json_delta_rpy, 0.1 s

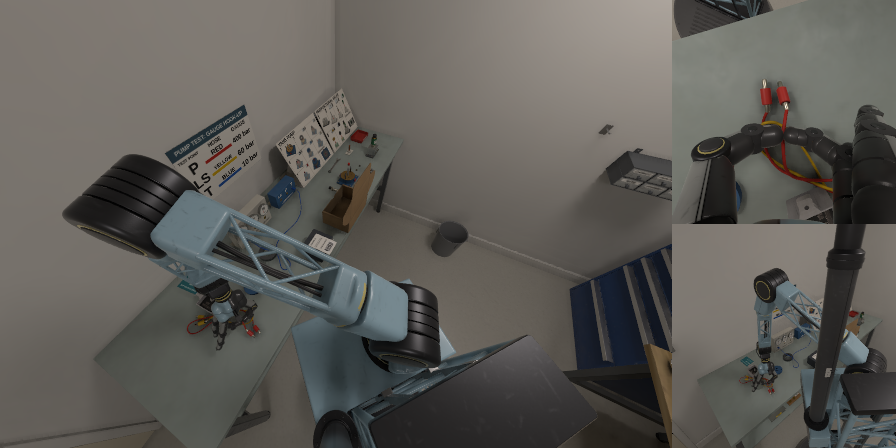R 355 436 41, -28 0 -96, -31 95 9, 0, tips 0 -13 158, 30 104 173, 0 9 160, -30 97 175. Base. Camera 9 175 986, 56 -23 -80, -38 -93 0

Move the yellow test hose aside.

{"arm": {"position": {"x": -9.4, "y": 11.2, "z": 0.3}, "rotation": {"roll": 0.1, "pitch": 0.3, "yaw": 3.9}, "middle": {"middle_x": 0.0, "middle_y": -1.0, "middle_z": -1.0}}}
